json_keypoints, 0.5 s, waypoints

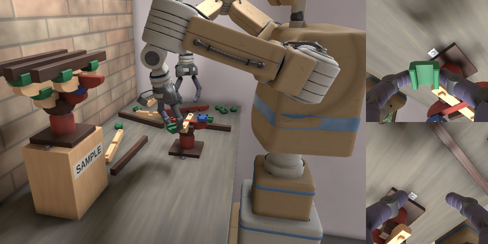R 372 -187 140, -8 9 -99, -78 -62 0, 45, tips 0 -31 145, 0 31 146. L 364 90 141, -16 -20 -97, 77 -64 1, 26, tips 0 20 145, 0 -24 146. Base. Camera 157 892 487, 20 -91 -37, -98 -22 1
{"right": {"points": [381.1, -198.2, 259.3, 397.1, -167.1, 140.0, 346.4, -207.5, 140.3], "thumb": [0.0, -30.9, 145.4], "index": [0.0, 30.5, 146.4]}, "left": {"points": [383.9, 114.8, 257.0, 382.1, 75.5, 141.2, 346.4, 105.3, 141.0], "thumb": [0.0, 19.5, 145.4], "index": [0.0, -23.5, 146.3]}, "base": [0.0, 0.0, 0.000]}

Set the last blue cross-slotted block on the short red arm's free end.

{"right": {"points": [407.2, -248.9, 231.6, 420.9, -218.7, 111.8, 385.0, -272.7, 111.6], "index": [0.0, 31.1, 146.4]}, "left": {"points": [367.1, 100.1, 277.3, 372.4, 65.0, 161.5, 341.6, 75.4, 161.5], "thumb": [0.0, -7.7, 131.8], "index": [0.0, 17.7, 124.5]}}
